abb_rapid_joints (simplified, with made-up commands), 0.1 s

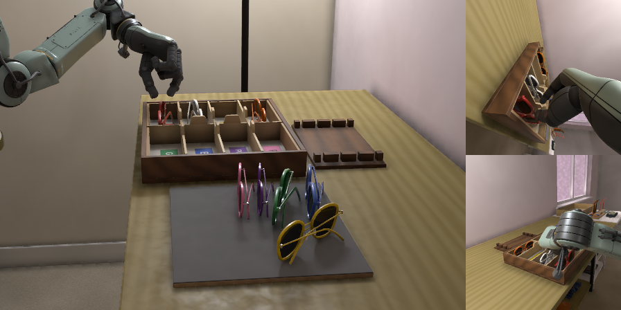R joints -46 10 105 -66 -107 16, 496 135 96, -4 -72 -69, 97 -18 13, 7, tips 20 37 149, 21 75 150, 8 52 88, -13 49 80. Torso joints 601. Base. Camera 426 -1301 467, 15 93 -35, 99 -16 0
MoveAbsJ [-45.7,10.0,105.1,-66.4,-107.3,16.2], v10, fine, tool0;
g_MoveTo 7.1;
Set_thumb [19.6,37.3,148.9];
Set_index [21.2,74.8,150.0];
Set_middle [7.6,52.2,88.3];
Set_ring [-13.5,48.5,79.6];
Set_torso [601.1];
Set_base [0.0,0.0,0.0];

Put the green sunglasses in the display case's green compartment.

MoveAbsJ [-41.2,9.6,108.7,-66.8,-105.7,11.9], v300, fine, tool0;
g_MoveTo 7.3;
Set_thumb [19.8,37.3,149.1];
Set_index [20.9,74.1,150.0];
Set_middle [7.6,52.5,89.0];
Set_ring [-13.5,48.6,79.4];
